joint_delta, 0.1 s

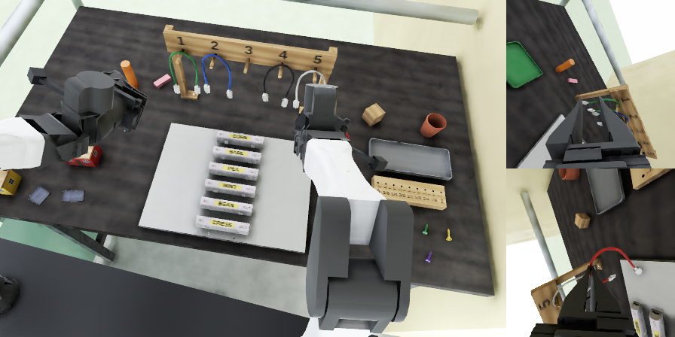R joints 10 21 107 5 105 -65, 564 -292 142, 74 -13 -66, -60 31 -74, 3. L joints 24 5 126 -10 115 -99, 518 216 212, 88 7 -47, 46 -36 81, 30. Camera 99 -177 781, 45 8 -89, 23 -97 3

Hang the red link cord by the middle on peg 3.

R547464579364530396497
